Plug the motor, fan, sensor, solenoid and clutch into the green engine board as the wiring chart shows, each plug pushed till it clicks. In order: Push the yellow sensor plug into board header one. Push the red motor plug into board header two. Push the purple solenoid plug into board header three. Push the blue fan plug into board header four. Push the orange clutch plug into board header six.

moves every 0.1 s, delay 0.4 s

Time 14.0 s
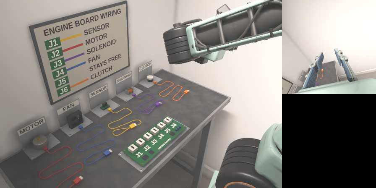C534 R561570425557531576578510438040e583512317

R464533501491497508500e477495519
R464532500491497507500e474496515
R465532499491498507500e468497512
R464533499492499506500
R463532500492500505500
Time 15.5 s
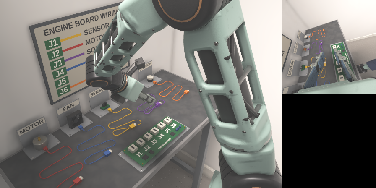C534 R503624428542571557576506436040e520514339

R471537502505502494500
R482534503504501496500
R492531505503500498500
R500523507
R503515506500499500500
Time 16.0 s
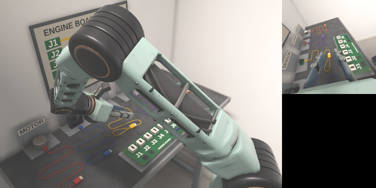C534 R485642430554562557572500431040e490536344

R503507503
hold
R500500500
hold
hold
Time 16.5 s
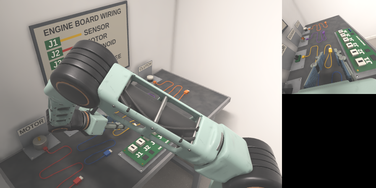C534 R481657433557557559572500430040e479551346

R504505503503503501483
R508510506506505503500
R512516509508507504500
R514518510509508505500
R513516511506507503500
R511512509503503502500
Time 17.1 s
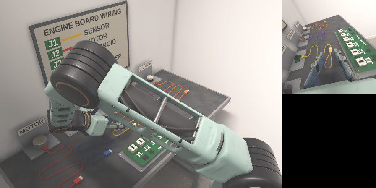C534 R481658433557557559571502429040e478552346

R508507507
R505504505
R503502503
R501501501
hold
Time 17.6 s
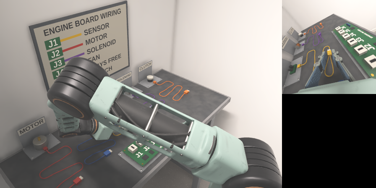C534 R488666438561554559562514423023e474561349

R500500500500500500477
R500500500
hold
hold
hold
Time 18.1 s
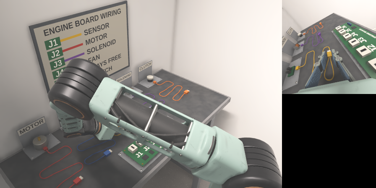C534 R489667440560554559562515423023e474561350

hold
hold
hold
R500497499499500501500
R501493498497499504500
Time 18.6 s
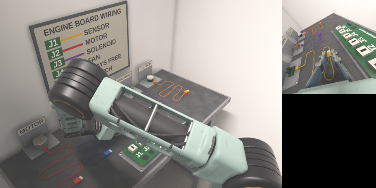C534 R489667440560554559562515423017e474561350

R502487496495497507500
R503483496494496510500
R503480495493495513500
R504479494491495515500
R505479493490495516500
R505480493490494516500
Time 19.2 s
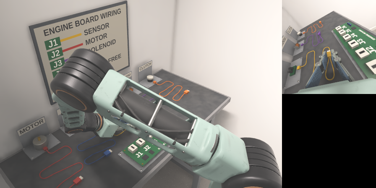C534 R489664439556559558563515424017e478555349

R505483492491494515500
R505484490490494515500
R505487488490494516500
R505489487490494516500
R504491486490494516500
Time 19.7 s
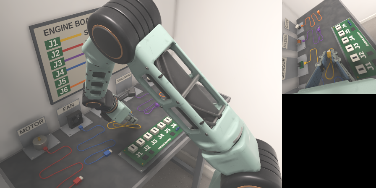C534 R491653436531580551566521428017e499530351

R504494485490494515500
R504496485488495514500
R503497485487495513500e535496510
R502498487485495511500
R500500486483495509500
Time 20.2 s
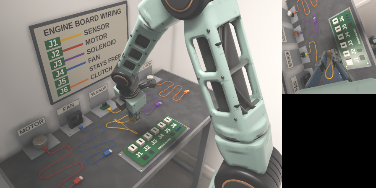C534 R494646429501593538567528431017e526515354

R500500487482495508500
R500501487482495507500
R500502488482495507500
R500505489482495506500
R501507489482495506500
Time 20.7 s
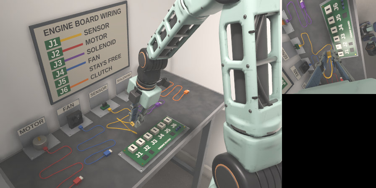C534 R496644422478597514567525430017e543513360

R501509490482495506500
R501513492483496506500
R500515495485496505500
R500515497489497504500
R501514498493498503500
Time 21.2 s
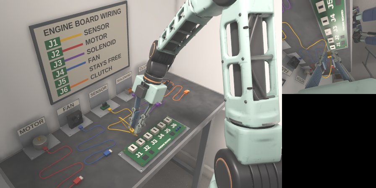C534 R496646416468592479572509431017e548519374

R501512498
R500509499
R500506499
R500504500
hold
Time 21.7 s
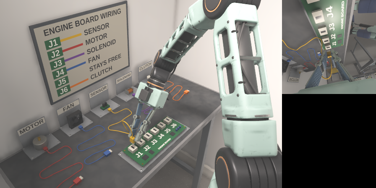C534 R497653413463581455576499435017e550531391

hold
hold
hold
hold
hold
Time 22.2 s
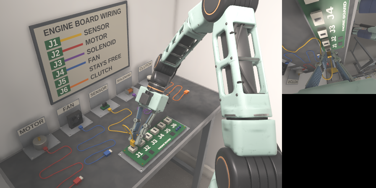C534 R497656412462581455576499435017e550533393

hold
R500500500500501500500
R499501500
R499502500500501500500
hold
R500502500
R500504500
R500506500
R500507500
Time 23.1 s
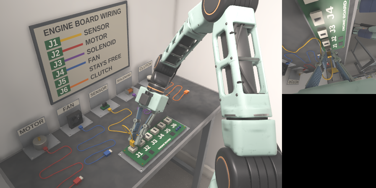C534 R496656412462581456575499434017e550533393

R499511500501500499500
R499513500502500498500
R499514499
R500516499
hold
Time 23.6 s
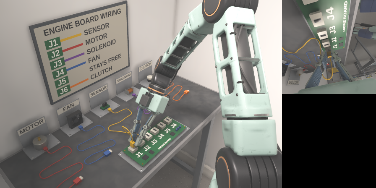C534 R496658412461581455575499434017e551534394

hold
R500507500501500499500
R500503500500500499500
R500500500
R500498500
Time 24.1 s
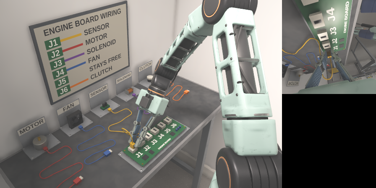C534 R496659412461581456575500434017e551535395

hold
R500498500
hold
hold
R500498500500500500523
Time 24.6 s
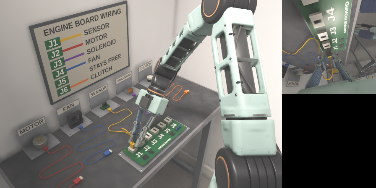C534 R496659412462581456575499434017e551535394

hold
hold
hold
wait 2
R501498501
R503493503
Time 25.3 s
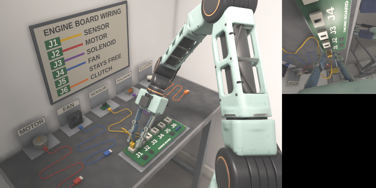C534 R496658412462581456575499434034e550534394

R505485505502500500500
R506477507506501499500
R504469505510501498500
R501464500513501496500
R495464494516502495500
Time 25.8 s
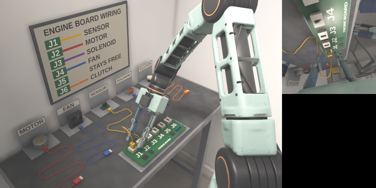C534 R497657413462581456575499434040e551534393

R487468488517502496500
R480474483518502496500
R475481479518502495500
R472489476517502494500
R471495474517502494500
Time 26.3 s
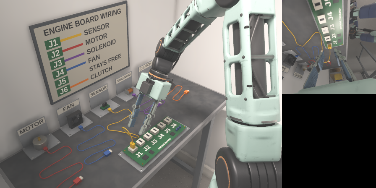C534 R498641414465590474573509433040e551519373

R470498474516502493500
R470498475513502492500
R469499476511502490500
R468500476511503487500
R467500476511504486500
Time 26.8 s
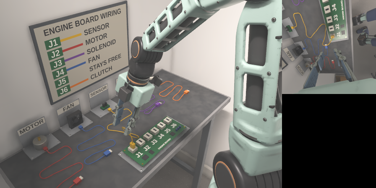C534 R485632402473596507573525436040e547509345

R466500476511504485500
R466501476510504485500
R466502476510503485500
R467504475510503485500
R469508476510503485500
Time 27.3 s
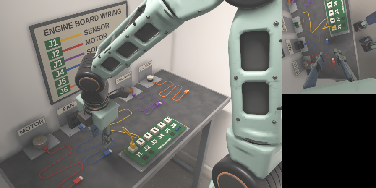C534 R468632388494595529575524439040e537510344

R471515478510504484500
R474522481509504484500
R479528484509503485500
R486534489510502485500
R491537495509502486500
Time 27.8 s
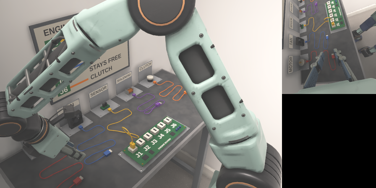C534 R450633374522586546577514438040e507523349

R497535501507502489500
R502529504505502492500
R504521504503501495500
R503513503
hold
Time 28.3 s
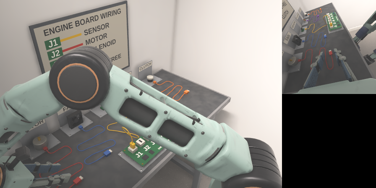C534 R440649366548566558575503434040e477553341

R500501501
R499500500500500500500
R500500500
hold
hold
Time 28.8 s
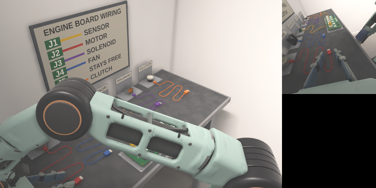C534 R442659368555558560574500433040e471564340

hold
R502504502500498500483e501499503
R505509505500496500500e501499505
R507513508500496500500
R508515509500496500500
R508512509500497500500
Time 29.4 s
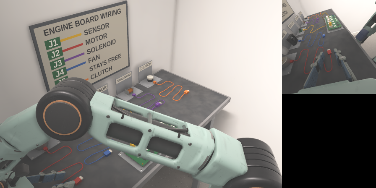C534 R442659368555558560574500433040e471564340

R507508508
R505505507
R504503505
R502502502
hold
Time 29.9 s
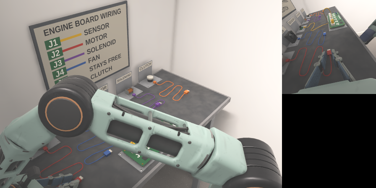C534 R445665372551558564579500438023e472564342

hold
R499500500500500500477
hold
R500500500
hold
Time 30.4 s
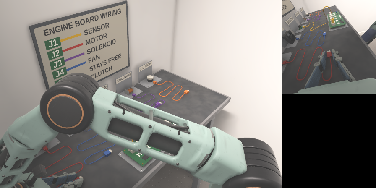C534 R447667374550558564579500438023e472564343

hold
hold
hold
hold
R502495500499500502500
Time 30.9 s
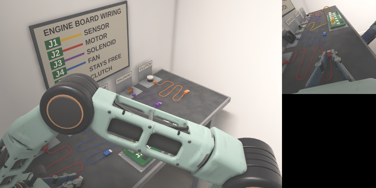C534 R447667374550558564579500438017e472564343

R505489499498499503500
R511481499496499506500
R515474500494499509500
R521468501492499512500
R525467502490498514500
R528468504489498515500
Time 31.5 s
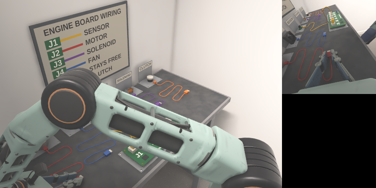C534 R448665374548560563579501439017e474560344

R531470505490498514500
R533473506490498514500
R534475507490498514500
R534475508489498515500
R535477509489498515500
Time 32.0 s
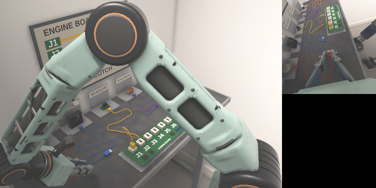C534 R459649375530579554580510441017e498530349

R534479512489498514500
R532482517489498514500
R528485523489497513500
R525489527489497513500
R521493531488498511500
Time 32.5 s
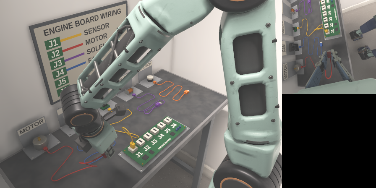C534 R477635379503593538578521442017e537509340

R518496535486498509500
R515501538484498507500
R513506539483499506500
R512512535484499505500
R512519531484499505500
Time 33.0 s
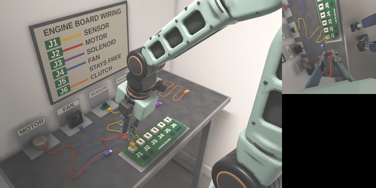C534 R492628393478596517574528439017e554507329

R511527525483499505500
R509532519483499505500
R507534513484499505500
R506535510486499505500
R505530507489500504500
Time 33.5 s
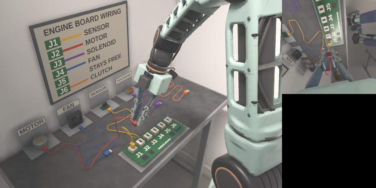C534 R499632412468594487573515433017e543512356

R503524504493500502500
R501516501497500501500
R500510500
R500505500
R500503500
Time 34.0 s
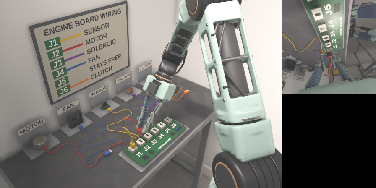C534 R503650420461583460574502432017e539529386

hold
hold
R500500500
hold
hold
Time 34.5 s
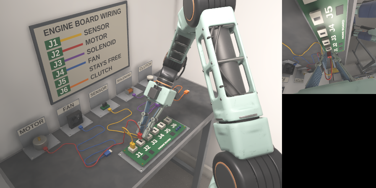C534 R503655420460581457573500432017e539533391

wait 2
R501501500
R501502500500500499500
R501503500
R500503500
R500504500
R500504500
R500505500
R500507500
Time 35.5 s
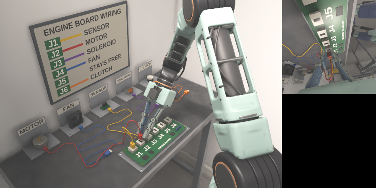C534 R504656420461582458574500432017e538534391

R500509499501500499500
R500512499502500498500
R500514499
R500513499
R500512499
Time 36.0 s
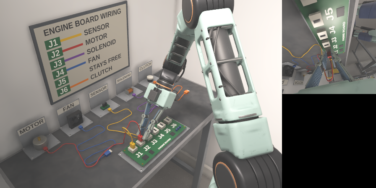C534 R504658420461581457573500432017e538535393

hold
R500507500500500499500
R500503500
R500500500500500499500e495499498
R500498500
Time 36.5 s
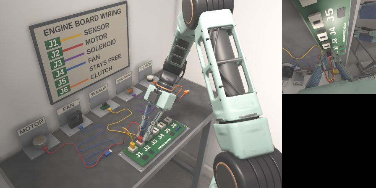C534 R504659420461582458574501432017e538536393

hold
hold
hold
R500498500500500500523
hold
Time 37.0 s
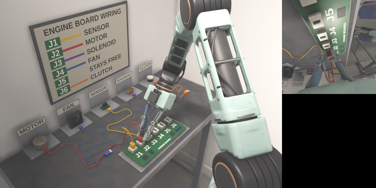C534 R504659420461582458574500432017e537535393

hold
hold
hold
hold
R501498501
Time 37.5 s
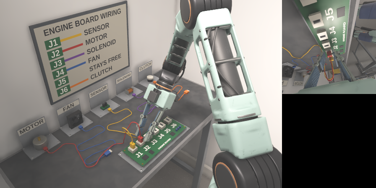C534 R504659420461582458574500432037e537535392

R503495502501500500500
R505490505504500499500
R507486508507501497500
R507484511510502496500
R507486514513502495500
R505489516516501493500
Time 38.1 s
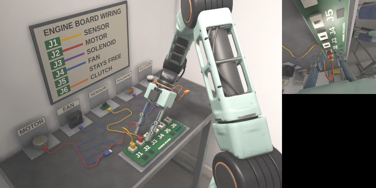C534 R505657421461583459574501432040e538534392

R504492517517501493500
R503495518517502493500
R503497519516502493500
R502499519516502493500
R502499520517502494500
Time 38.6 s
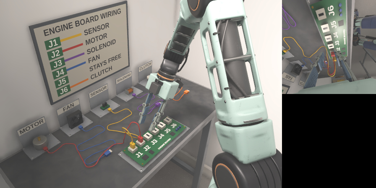C534 R508650428468593481572510432040e538525380

R502500520517502494500
R502500520516502493500
R502500519515502491500
R501500520514503490500
R500501520512503488500
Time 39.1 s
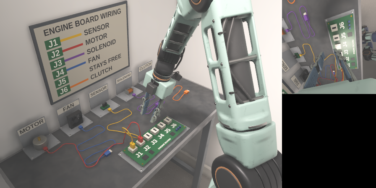C534 R509649439479597512571523434040e536519370

R500501521509504486500
R500501522508504484500
R501500522508504483500
R501500522508504483500e439536485
R501501522509504483500
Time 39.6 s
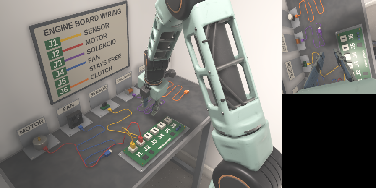C534 R510649450497593537573527437040e525520365

R500503522509504483500
R502504521509505484500
R503507520508505484500
R503510518508504484500
R503514516508503485500
